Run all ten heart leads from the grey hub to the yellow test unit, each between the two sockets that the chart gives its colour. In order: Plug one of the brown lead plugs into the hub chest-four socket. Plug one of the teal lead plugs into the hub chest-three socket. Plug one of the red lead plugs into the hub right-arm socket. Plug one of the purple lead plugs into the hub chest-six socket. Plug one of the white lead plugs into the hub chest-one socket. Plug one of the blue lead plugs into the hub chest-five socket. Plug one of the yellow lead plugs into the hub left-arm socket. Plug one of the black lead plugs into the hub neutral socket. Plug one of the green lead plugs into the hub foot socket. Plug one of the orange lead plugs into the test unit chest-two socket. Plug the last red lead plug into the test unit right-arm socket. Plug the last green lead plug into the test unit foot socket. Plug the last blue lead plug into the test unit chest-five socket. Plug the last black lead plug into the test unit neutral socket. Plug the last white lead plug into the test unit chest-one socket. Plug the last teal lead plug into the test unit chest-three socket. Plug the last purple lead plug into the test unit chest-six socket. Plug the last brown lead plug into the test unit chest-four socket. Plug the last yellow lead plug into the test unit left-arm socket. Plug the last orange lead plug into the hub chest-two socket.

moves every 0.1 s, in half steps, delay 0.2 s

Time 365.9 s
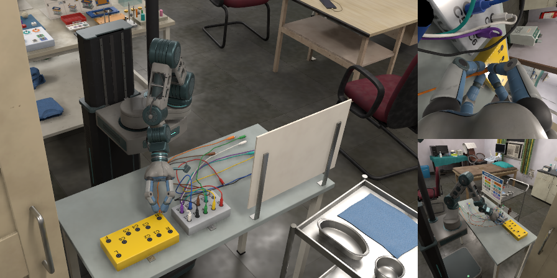C537 R473809557507565424433446448015t500481657i514500655m500515655r482500658e471703640

R501498485t500505498i498500499
R501500485r510500495
R502502489
hold
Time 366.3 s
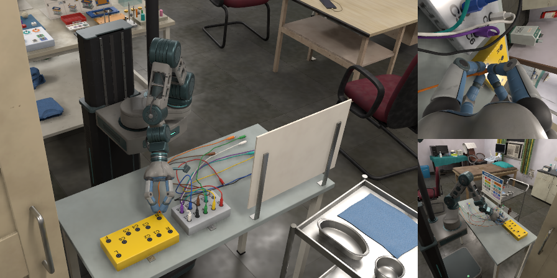C537 R472808556507565425433447448011t500482657i512500655m500512655r480500658e472703640

R503502490
hold
hold
R503498492
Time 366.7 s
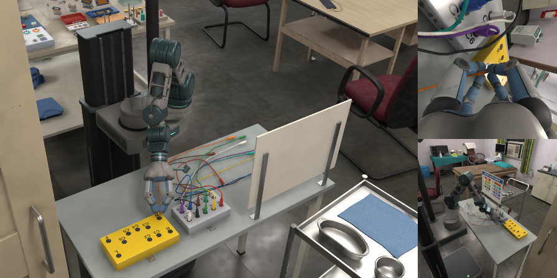C537 R472808556506565425433446448011t500483657i512500655m500512655r480500658e472703640

R503494492
R503494490
R504496488
R504498488
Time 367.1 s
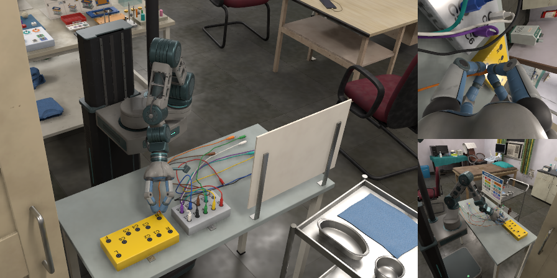C537 R472808556506565425433447448010t500483657i512500655m500512655r479500658e472703640

R504500488
R504502488
hold
hold
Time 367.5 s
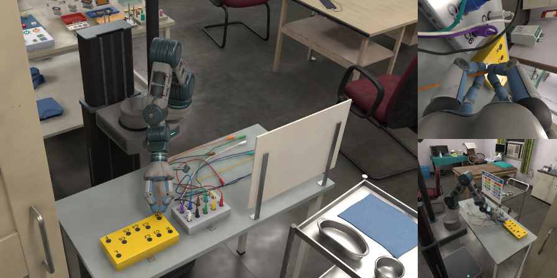C537 R472808556506566425433447448010t500483657i512500655m500512655r479500658e472703640

R504496494
R503490501
R502486499
R501490497i501500500m500500499r510500497
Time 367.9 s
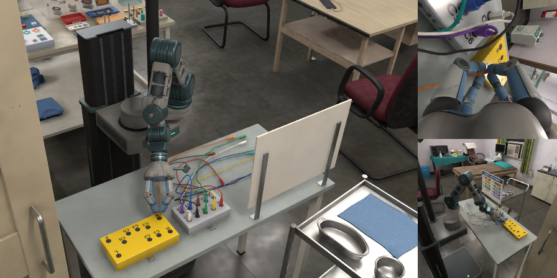C537 R472808556506565425433446448010t500483657i512500655m500512655r479500658e472703640

R501494491i501500500
R501500491i499500500r510500496
R500506496m500499500
R499510498
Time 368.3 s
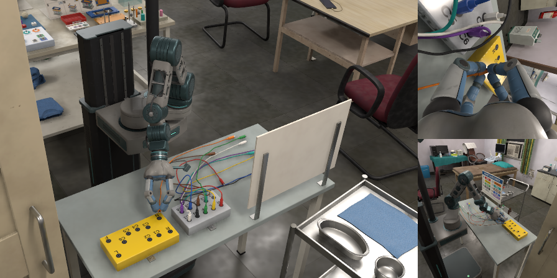C537 R473806555507565424433446448011t500483657i513500655m500513654r480500659e472702641

R500510500
R500508500i499500499
Rr510500495
hold
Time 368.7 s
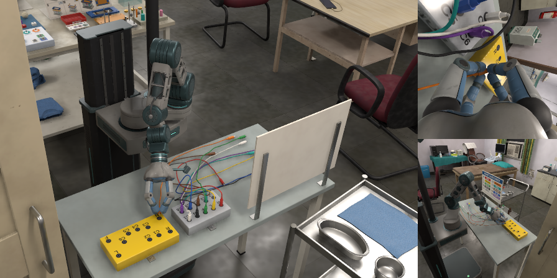C537 R473807555507565424433446448011t500483657i512500655m500513655r481500659e472703639

hold
R500502500t500507497i495500498m500495498r515499493
Rt500506497i494500497m500494497r513500494
Rt500502499i499500499m500499499r504500498
R500500500t500499500i502500500m500503500r498500500
